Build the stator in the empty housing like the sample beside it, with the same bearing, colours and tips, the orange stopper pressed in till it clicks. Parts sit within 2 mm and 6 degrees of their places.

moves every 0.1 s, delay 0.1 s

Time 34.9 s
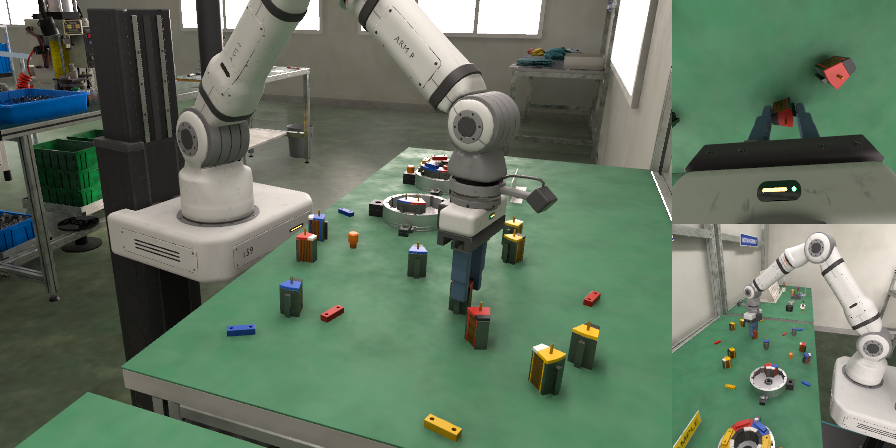C521 R542595419500600500439500421034e486486474

R500499501500500500500
R500495502
R500489506500498500500
R500475518500493500500
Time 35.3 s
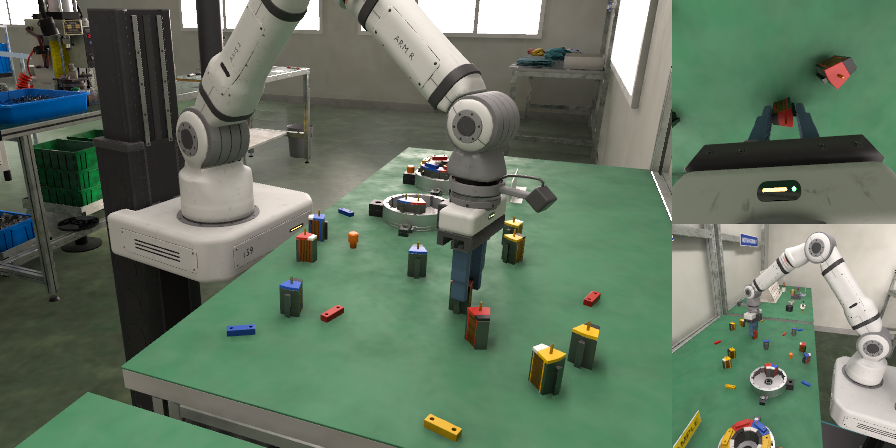C521 R542594420500600500439500421033e486485474

R500462533500488500500
R501456549500483500500
R501460560500479500500
R501474566500476500500
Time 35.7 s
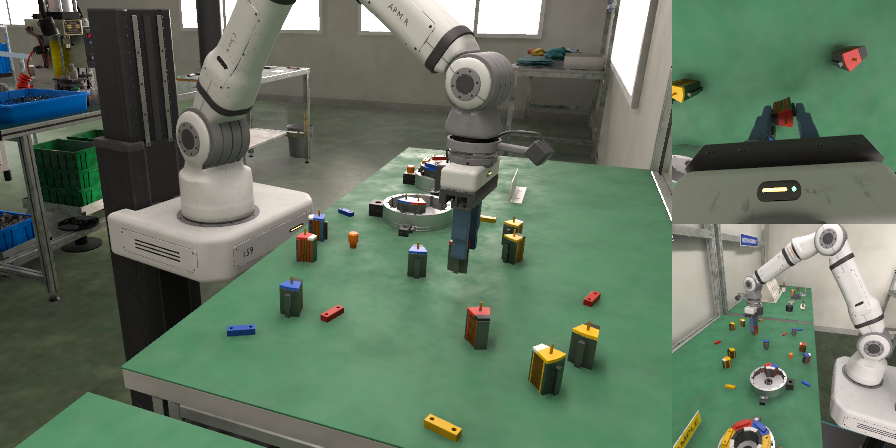C521 R543579435501600499455500411033e479474489

R500486568501475500500
R500495568501475500500
R501498569501476501500
R501500569500476501500
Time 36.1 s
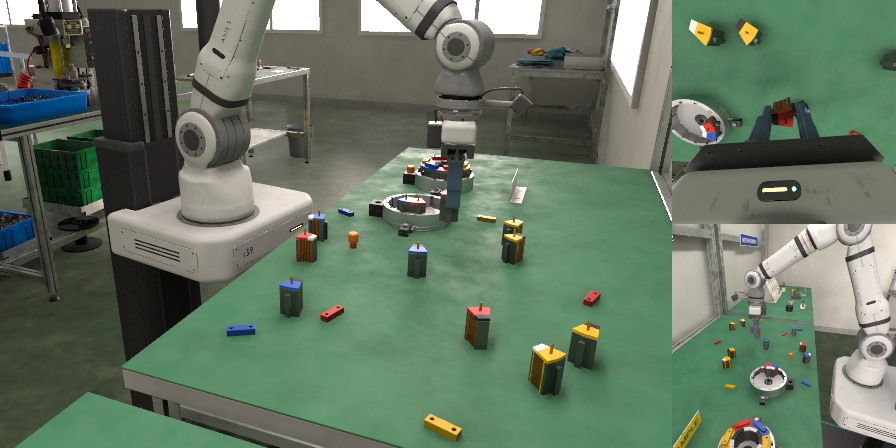C521 R544574462501600499489499401033e473468503

R501500569501475500500
R501500566501476500500
R501500561501478500500
R501505549500482500500
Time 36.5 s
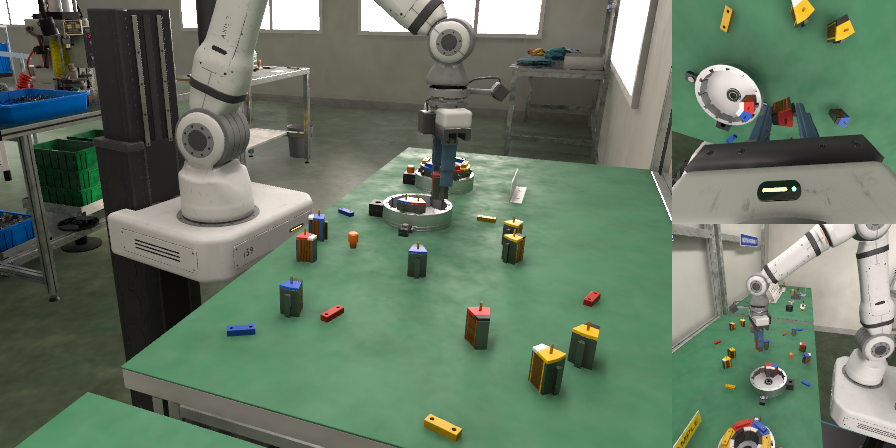C521 R545574490500600499522499402033e469466512

R500511534501487500500
R500520518501493500500
R501526507
R501522502
